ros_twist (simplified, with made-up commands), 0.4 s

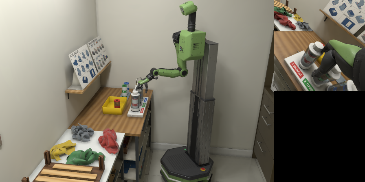R 436 -165 198, 16 3 -99, 98 -6 16, 55, tips 15 0 124, 11 96 125, 6 44 75, -10 41 66. Base. Camera 1219 2079 1141, -29 -88 -37, -95 32 -1

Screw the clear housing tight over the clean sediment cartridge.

twist: {linear: {x: -0.004, y: 0.010, z: -0.001}, angular: {x: -0.02, y: 0.00, z: 0.05}}
gripper: {position: 0.048}
thumb: {thumb_x: 0.000, thumb_y: 0.000, thumb_z: 0.000}
index: {index_x: 0.004, index_y: -0.005, index_z: 0.001}
middle: {middle_x: 0.000, middle_y: 0.000, middle_z: 0.000}
ring: {ring_x: 0.000, ring_y: 0.000, ring_z: 0.000}
cmd_vel: {linear: {x: 0.000, y: 0.000}, angular: {z: 0.002}}
